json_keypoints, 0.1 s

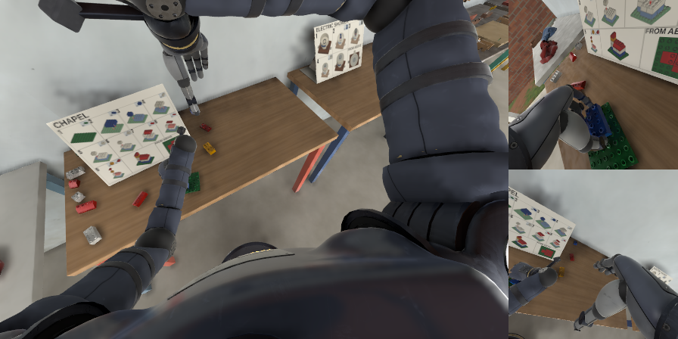R 471 13 470, 0 0 -100, 100 0 0, 96, tips 15 -12 123, 21 106 124, 4 106 125, -13 107 122, -28 104 102. L 541 202 55, 0 0 -100, -5 -100 0, 39, tips 15 -9 124, 15 -82 125, 7 -45 62, -10 -43 56, -22 -42 51. Base. Head -17 60. Camera 114 -20 706, 48 -15 -87, -29 -96 0
{"right": {"points": [471.1, 13.2, 589.5, 413.0, 13.2, 469.5, 529.0, 13.2, 469.5], "thumb": [14.9, -12.0, 123.1], "index": [21.1, 105.6, 124.2], "middle": [3.9, 106.3, 125.3], "ring": [-12.6, 106.7, 121.6], "little": [-28.2, 104.3, 102.2]}, "left": {"points": [541.2, 202.4, 175.1, 539.3, 172.4, 55.3, 542.4, 231.6, 55.0], "thumb": [15.0, -9.1, 124.4], "index": [14.8, -82.1, 125.4], "middle": [6.5, -44.8, 62.4], "ring": [-10.1, -42.6, 55.9], "little": [-21.9, -41.9, 51.1]}, "base": [0.0, 0.0, 0.000], "head": [-0.299, 1.049]}

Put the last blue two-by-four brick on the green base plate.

{"right": {"points": [471.3, 13.3, 589.4, 413.2, 13.4, 469.5, 529.2, 13.4, 469.4]}, "left": {"points": [541.1, 201.3, 169.0, 539.5, 179.1, 49.0, 541.9, 223.0, 48.9], "thumb": [16.0, -27.2, 122.5], "index": [16.4, -63.7, 123.4], "middle": [6.5, -44.8, 62.3], "ring": [-10.4, -42.1, 56.0], "little": [-21.2, -41.1, 50.9]}, "head": [-0.296, 1.048]}
